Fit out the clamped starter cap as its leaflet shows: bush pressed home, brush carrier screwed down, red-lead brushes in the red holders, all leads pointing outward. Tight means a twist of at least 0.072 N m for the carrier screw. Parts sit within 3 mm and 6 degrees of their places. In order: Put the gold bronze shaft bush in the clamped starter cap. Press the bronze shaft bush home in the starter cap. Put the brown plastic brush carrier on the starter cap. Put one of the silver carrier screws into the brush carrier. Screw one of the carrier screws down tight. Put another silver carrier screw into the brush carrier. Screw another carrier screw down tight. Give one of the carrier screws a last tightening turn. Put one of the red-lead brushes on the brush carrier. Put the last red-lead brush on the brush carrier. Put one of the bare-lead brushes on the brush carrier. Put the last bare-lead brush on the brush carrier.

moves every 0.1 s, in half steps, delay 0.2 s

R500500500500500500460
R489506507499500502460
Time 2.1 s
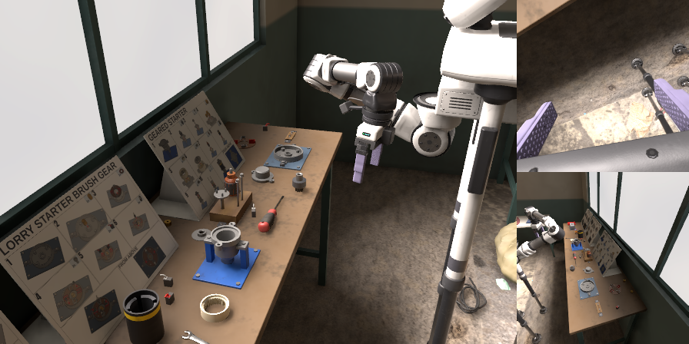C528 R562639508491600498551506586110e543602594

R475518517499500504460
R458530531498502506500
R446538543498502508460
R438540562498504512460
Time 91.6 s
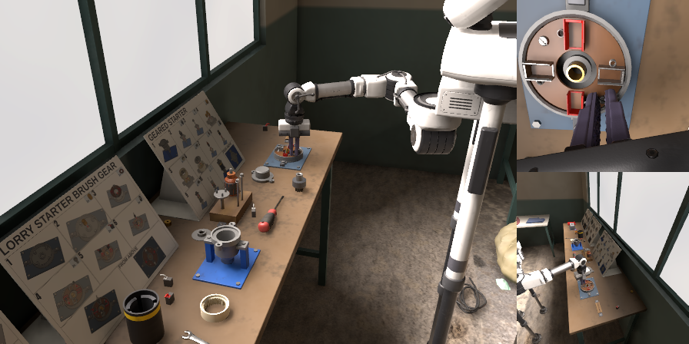C528 R527694647500600499599500487008e617632653

R497500501502614501500
R497500501501572503500
R497500501501528503500
hold
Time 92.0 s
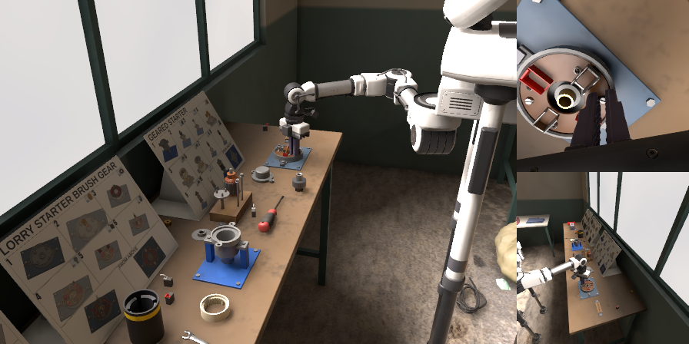C528 R527694646500600499555499417008e617630653

hold
R500500500500500500500
hold
hold
hold
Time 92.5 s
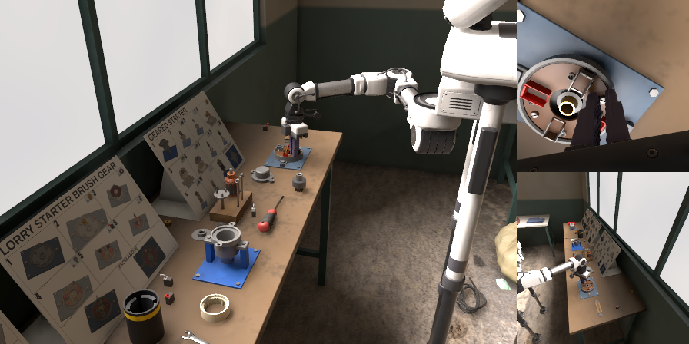C528 R527694646500600499544499410008e617630653

R500500500500500500506
hold
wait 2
R500500500500496500500
R497500501502458501500
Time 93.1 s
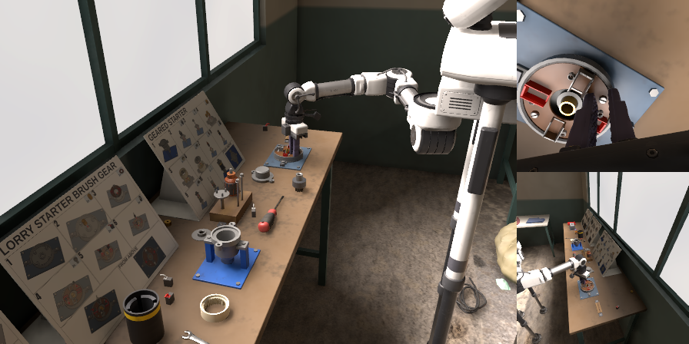C528 R527694646500600499544499410014e617630653

R497498501502412501500
R497498501500386500500
R500500500500380500500
R500502500500380500500
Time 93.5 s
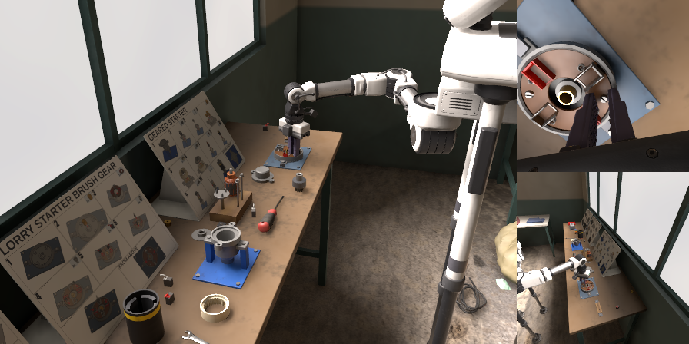C528 R526694647500600500576500435014e617630653

R500500500500380500500e497516501
R498500499500380500500
R500500500500378500500
R500500500502378501500
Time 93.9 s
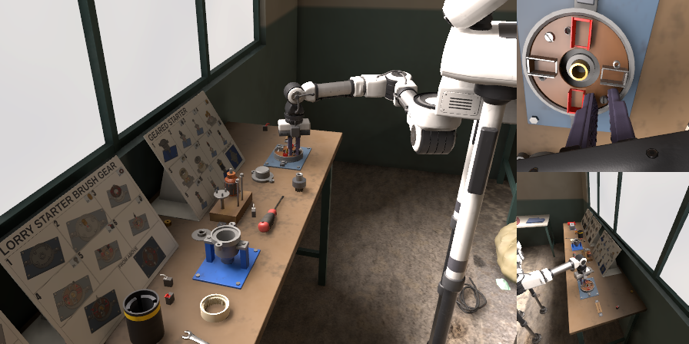C528 R526694647500600499599500516014e617632653

R500500500502378501500
R500500500500380500500
R500500500500380500500
R500500500500380500500
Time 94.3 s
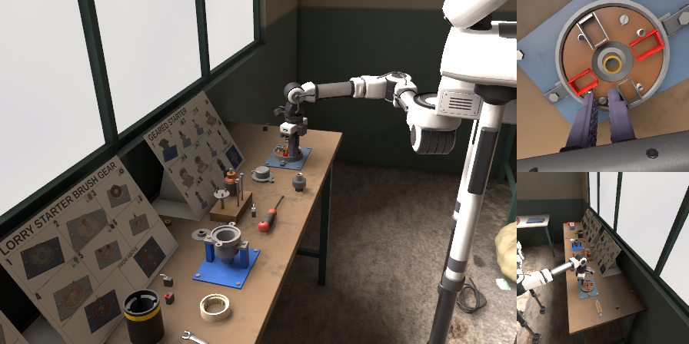C528 R526694647500600500550500587014e617634654

R500500500500378500500e502510501
R500500500500378500500
R500500500500380500500
R500500500502380501500
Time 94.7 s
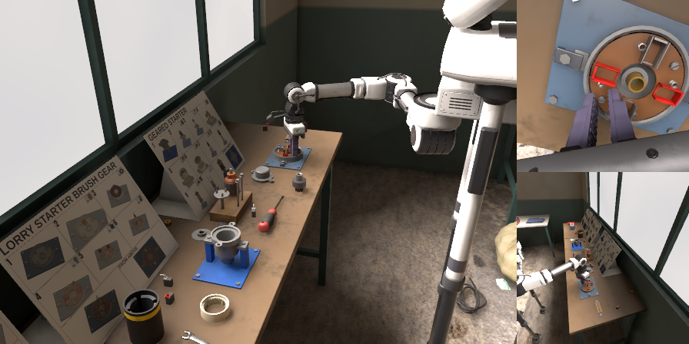C528 R526694647499600499465500594014e617635654

R500500500502378501500
R500500500501378498500
R500500500501380498500e500508500
R500500500500380500500
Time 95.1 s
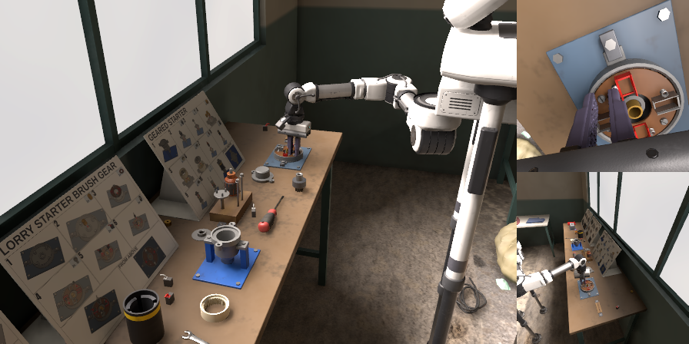C528 R526694647499600500406499533014e617636654

R500500500500378500500
R499500502500378500500
R500502500500380500500
R500502500500380500500
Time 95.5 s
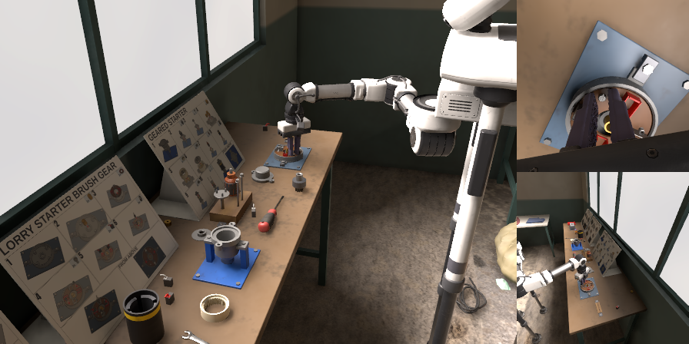C528 R526694647499600499414499449014e617637654

R500502500502382501500
R500502500502418501500
R500502500500464500500
hold
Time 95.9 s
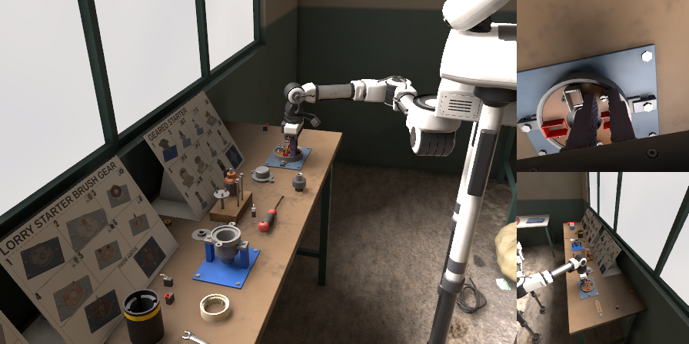C528 R526694647499600499481499402014e617638654

hold
R500502500501502498497
hold
hold
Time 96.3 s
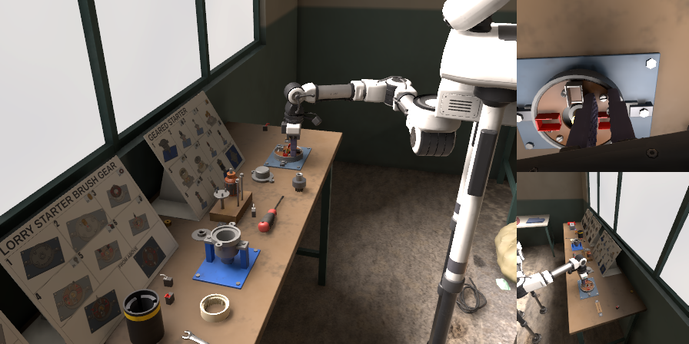C528 R526694647499600499488499401014e617638654

R502502501
R502502501500500500497
hold
R501502503500502500500
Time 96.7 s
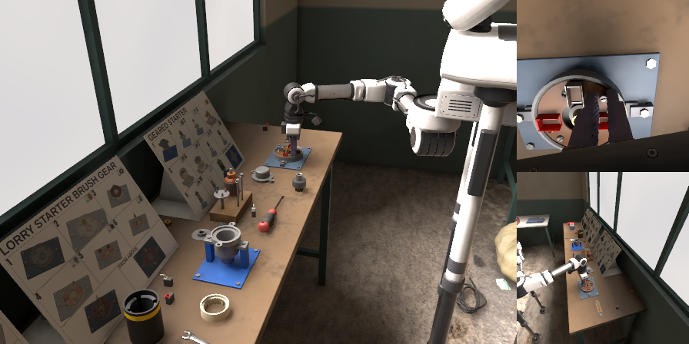C528 R526694646500600499488499401009e617638654

R501502503500540500500
R501502503500586500500
R501502503502614501500
R499502502500622500500
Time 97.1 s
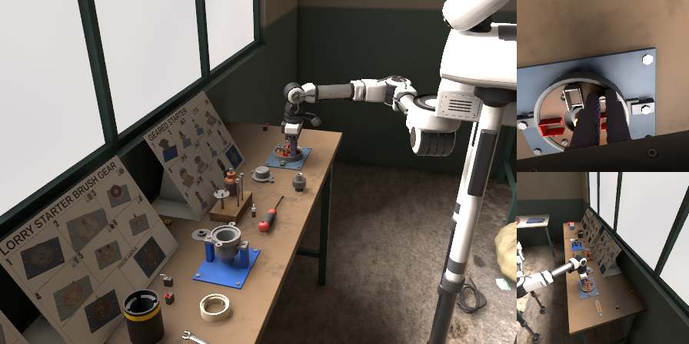C528 R526694647500600499470499405008e617638654

R499502502500624500500
R499502502500624500500
R500502500500622500500
R500502500500622500500e500500500
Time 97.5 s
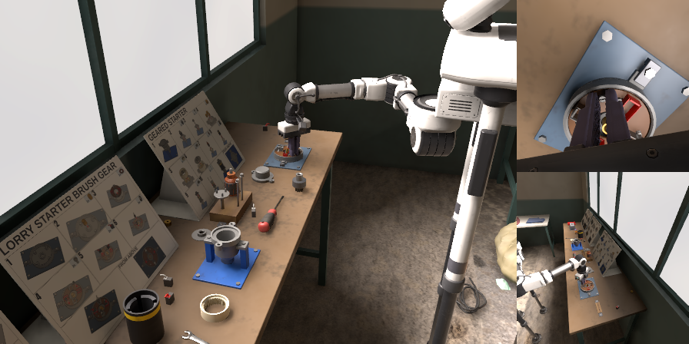C528 R526694647499600499408499462008e617636654

R500502500500622500500
R498502499500622500500
R498502499499622502500
R497502501499622502500
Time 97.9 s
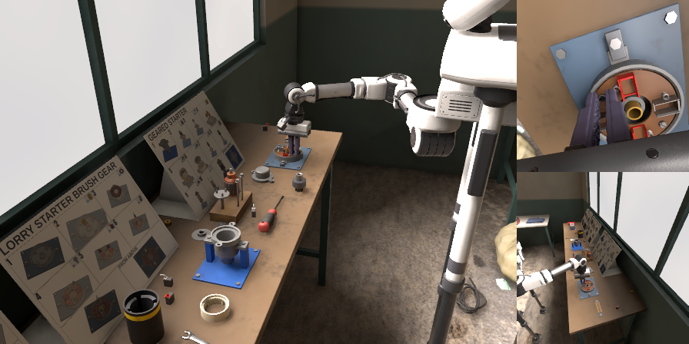C528 R527694647500600500412500547008e617635654

R497502501500622500500
R496502501502622501500
R496502501502622501500
R495502503501622503500e498494499
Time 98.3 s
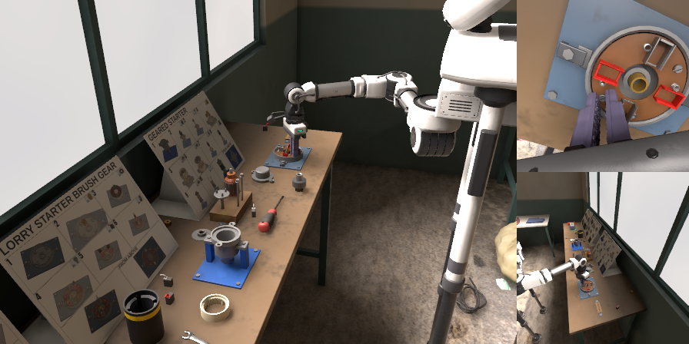C528 R527694646501600499480501598008e617633653

R497502503501622503500
R497502503501622503500
R497502503500622500500
R497500503500622500500
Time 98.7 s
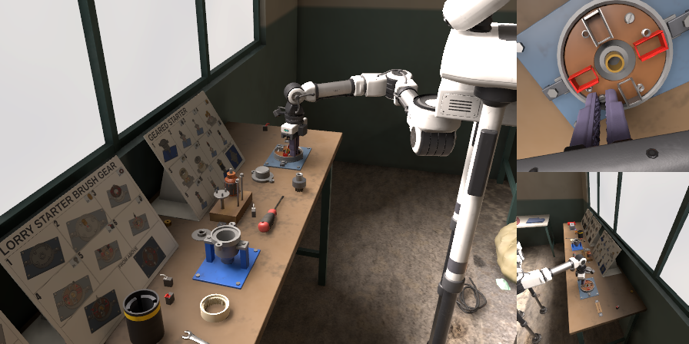C528 R527694646500600499563501578008e617631653

R499500504502622501500e503490499
R499500504502622501500
R499500504502622501500
R499500502500622500500
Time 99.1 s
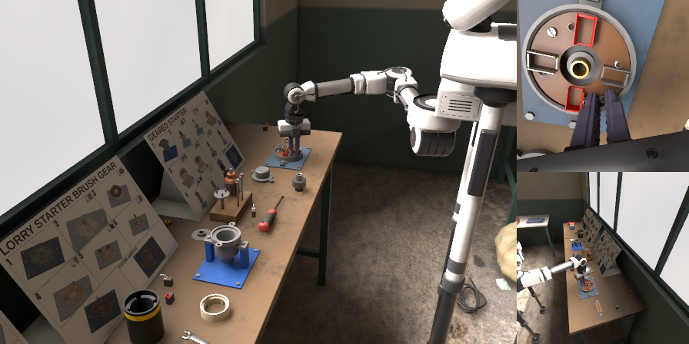C528 R527694646500600499600500501008e617629653

R497500501500622500500
R497500501500618500500
R497500501502582501500
R497500503502536501500
